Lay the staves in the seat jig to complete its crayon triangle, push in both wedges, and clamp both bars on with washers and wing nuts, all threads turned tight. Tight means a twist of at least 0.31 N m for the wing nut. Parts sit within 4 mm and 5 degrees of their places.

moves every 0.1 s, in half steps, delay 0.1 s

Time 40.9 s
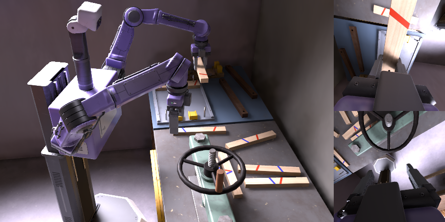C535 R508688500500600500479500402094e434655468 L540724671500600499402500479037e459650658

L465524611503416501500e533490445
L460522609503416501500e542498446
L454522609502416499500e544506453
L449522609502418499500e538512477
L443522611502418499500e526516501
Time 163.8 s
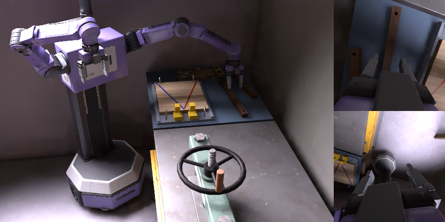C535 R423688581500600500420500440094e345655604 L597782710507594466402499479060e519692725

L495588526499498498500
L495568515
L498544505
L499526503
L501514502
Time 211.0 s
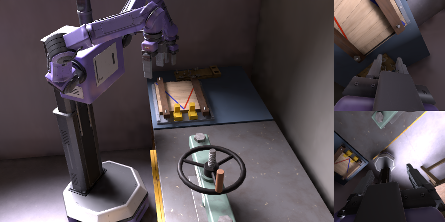C535 R487666555500600500461500408094e408633536 L502763760500600499424500565041e469636732

L500500500
hold
hold
L514504508500508500514
L534508517500516500500
L568516534500532500500
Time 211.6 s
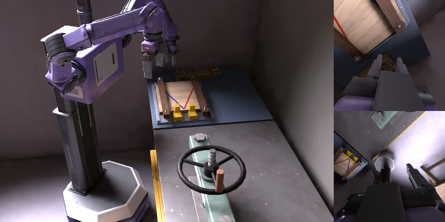C535 R487666554500600500461500408094e408633536 L502763760500600500424500565051e470636732

L599526548500548500500
L628534556500562500500
L646538558500570500500
L654542557499574498500e537628563
L650542552501572497500e523650568
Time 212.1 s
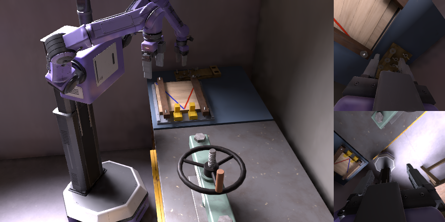C535 R487666554500600500461500408094e408633536 L522768768499600499449500586055e476649740

L618540545501558497500e508644561
L584536537503542497500e501628547
L557532528501530497500e498606529
L542530521501520497500e497588516
L527528515501512497500e496572512
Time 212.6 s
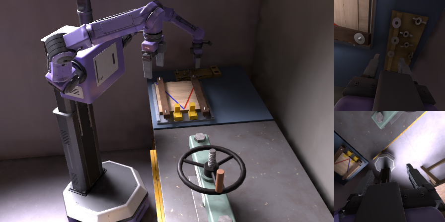C535 R487666555500600500461500408094e408633536 L545776776499600499486501599055e479676751

L514524514e495550508
L505516509
L501510504
hold
hold
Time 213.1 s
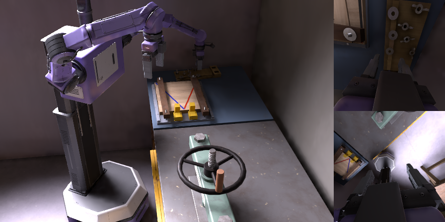C535 R487666554500600500461500408094e408633536 L548780779500600500491500600055e479686752

hold
L500500500
hold
L500500500
Re502500499 L499512498e500512500
Re502500499 L500522500e500524500
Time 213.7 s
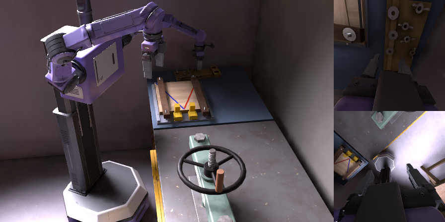C535 R487666554500600500461500408094e408633536 L548781778500600500491500600055e479686752

Re502500499 L498534501e500534500
Re502500499 L499540503e500540500
Re500500500 L499542503e499542498
L499542503e500546496
L500542500e498546494
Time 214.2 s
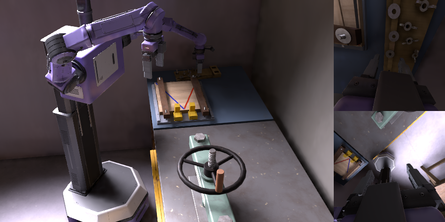C535 R487666554500600500461500408094e408633536 L548787778500600500492500600055e479692752

L500542500e498550494
L498536501e496542495
L496528501e495532498
hold
hold
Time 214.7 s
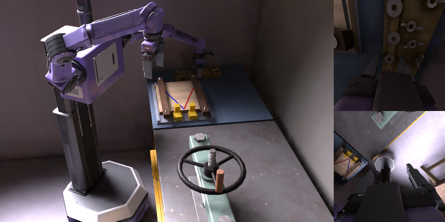C535 R487666554500600500461500408094e408633536 L548794779500600500492500600055e479701750

hold
hold
hold
L500500500500502500460
L500500500500502500460
L500500500500500500460
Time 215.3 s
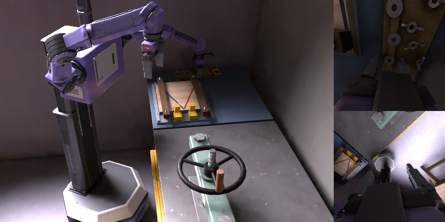C535 R487666554500600500461500408094e408633536 L548795779500600500492500600034e479702750

L500500500500500500490
L500500500500500500490
L500500500500500500490
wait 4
L500496500
L500490500
L501476497
L505462490
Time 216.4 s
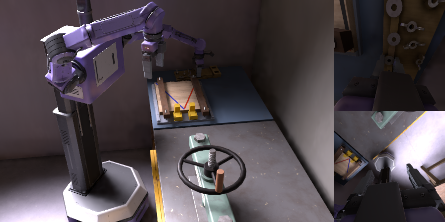C535 R487666554500600500461500408094e408633536 L548795779500600500492500600028e479701751

L511448468
L521440443
L531442407
L542446379
L546454356
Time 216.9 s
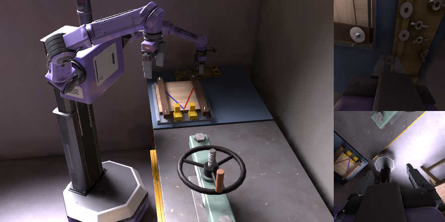C535 R487666554500600500461500408094e408633536 L552785769500600500492500600028e476696753

L546460344
L541464337
L533464334
L525464333e534510472
L518462331500500500500e535516468
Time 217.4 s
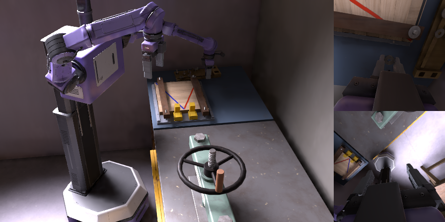C535 R487666554500600500461500408094e408633536 L561776734500600500492500600028e482696749

L507462331
L498462330
L488464331
L482462332
L471462333
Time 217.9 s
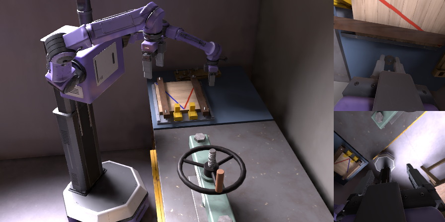C535 R487666554500600500461500408094e408632536 L561769703500600500492500600028e488698744

L462462337e541506450
L455468342e539506449
L451476352e536508448
L455488374e532508449
L463500401
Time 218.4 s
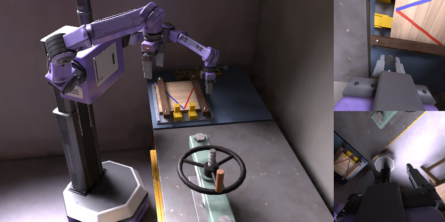C535 R487666554500600500461500408094e408633536 L552762669500600500492500600028e497699732

L476510436
L487516464
L492514486
L496512495
hold
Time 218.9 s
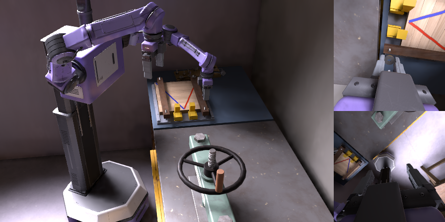C535 R487666554500600500461500408094e408633536 L549765660500600500492500600028e499700728

L500502500
hold
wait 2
L500508500
L500520500
L500538500
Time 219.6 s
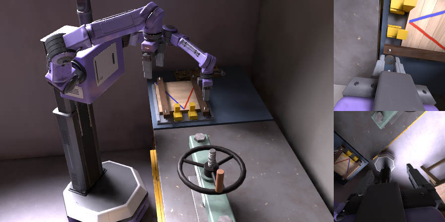C535 R487666554500600500461500408094e408633536 L549766660500600500492500600028e499701727

L501552502
L501560502
L501556502e496526495
L500546500
L500534500
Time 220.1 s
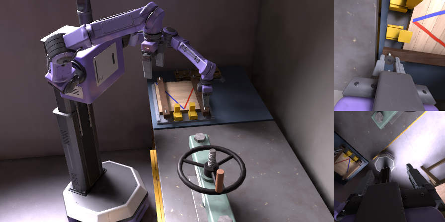C535 R487666554500600500461500408094e408633536 L549777661500600500492500600028e499705726

L500524500
L500514500
hold
hold
L500502500
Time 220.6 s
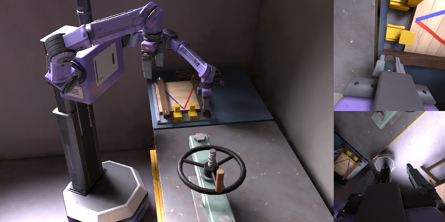C535 R487666554500600500461500408094e408633536 L549780661500600500492500600028e499706725

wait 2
L500504500
L500510500
L500516500
L500516500
hold
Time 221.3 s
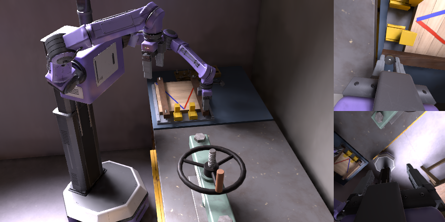C535 R487666554500600500461500408094e408633536 L549781661500600500492500600028e499706725

L500506500500500500513
hold
hold
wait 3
L500494500
L500488500
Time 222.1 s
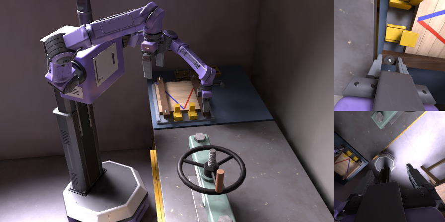C535 R487666554500600500461500408094e408633536 L549783661500600500492500600041e499707725

L499472503500496500500
L497458510500490500500
L497440531501474502500
L495430555500454504500
L494428586498426507500e464464569
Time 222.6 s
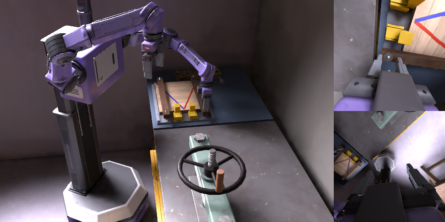C535 R487666554500600500461500408094e408633536 L549777662500600500487500599041e499704727

L492434610496406508505
L490440626496392508500
L490446632495384508500
L489452635492382507500
L491458636492380507500
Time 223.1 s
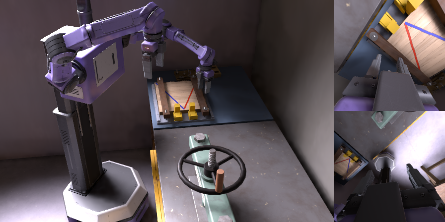C535 R487666554500600500461500408094e408633536 L548764683497600496432500573046e490696742

L491464636491382505500
L494470637491382504500
L494478637490382502500
L496482636489382500500
L494490637491382499500
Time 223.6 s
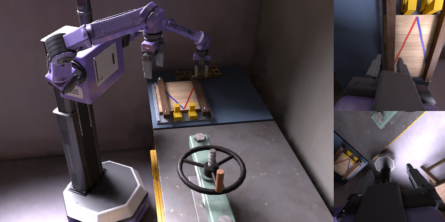C535 R487666554500600500461500408094e408633536 L546757710501599488400500499046e473689756

L494498637490382497500e424474531
L496506638492382496500e429470522
L497512640493382494500e437472520
L498520642495382493500
L496524643496382491500
